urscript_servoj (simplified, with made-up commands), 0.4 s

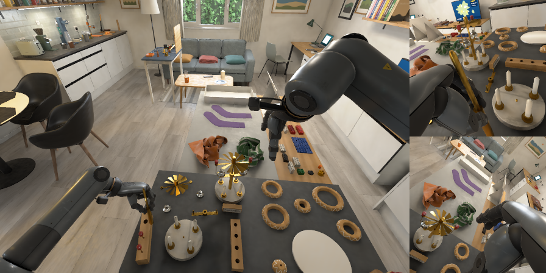R joints 66 57 -36 110 -121 96 -126, 539 -90 484, 0 0 -100, 100 0 0, 96, tips 17 -13 122, 29 106 123, 6 107 125, -18 107 121. L joints -2 44 -2 101 84 -71 -29, 467 291 157, -23 -35 -91, -77 64 -5, 6, tips 16 -35 123, 24 -58 124, 6 -57 125, -14 -43 56. Torso joints 844. Base. Camera 136 16 791, 78 14 -62, 17 -98 0
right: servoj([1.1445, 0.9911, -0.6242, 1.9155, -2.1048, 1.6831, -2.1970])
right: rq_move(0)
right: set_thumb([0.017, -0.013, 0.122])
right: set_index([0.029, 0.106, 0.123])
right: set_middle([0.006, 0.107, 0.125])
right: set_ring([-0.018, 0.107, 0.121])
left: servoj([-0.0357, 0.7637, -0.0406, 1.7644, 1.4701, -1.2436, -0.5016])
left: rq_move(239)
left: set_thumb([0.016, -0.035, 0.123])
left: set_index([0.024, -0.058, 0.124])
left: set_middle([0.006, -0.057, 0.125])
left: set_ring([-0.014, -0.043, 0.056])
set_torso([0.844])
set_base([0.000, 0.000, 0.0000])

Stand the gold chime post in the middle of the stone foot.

right: servoj([1.1438, 0.9915, -0.6241, 1.9149, -2.1050, 1.6819, -2.1978])
left: servoj([-0.3012, 0.5422, -0.2092, 2.1259, 0.7526, -0.9110, 0.1991])
left: rq_move(255)
left: set_thumb([0.022, -0.067, 0.107])
left: set_index([0.023, -0.040, 0.116])
left: set_middle([0.006, -0.038, 0.114])
left: set_ring([-0.013, -0.043, 0.056])
set_base([0.000, 0.000, 0.0004])
